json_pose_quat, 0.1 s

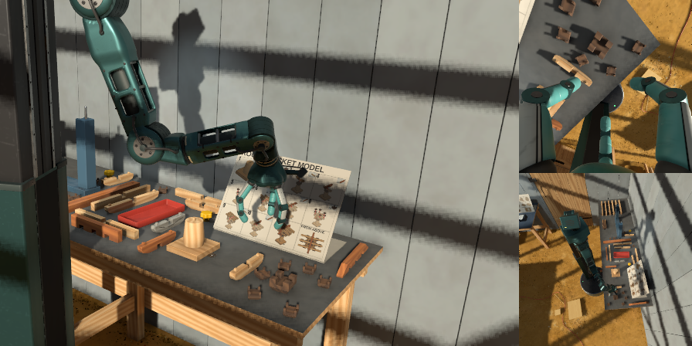R 476 58 220, 1 0 -100, -28 -96 0, 84, tips 0 -51 153, 43 25 152, -43 25 152. Base. Camera 517 -1134 696, -5 96 -29, 100 7 7
{"arm": {"position": [0.476, 0.058, 0.220], "rotation": [0.001, -0.990, 0.141, -0.003], "gripper": 0.084, "thumb": [0.000, -0.051, 0.153], "index": [0.043, 0.025, 0.152], "middle": [-0.043, 0.025, 0.152]}, "base": [0.000, 0.000, 0.000]}

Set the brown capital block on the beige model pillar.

{"arm": {"position": [0.476, 0.058, 0.204], "index": [0.044, 0.025, 0.152], "middle": [-0.044, 0.025, 0.152]}}
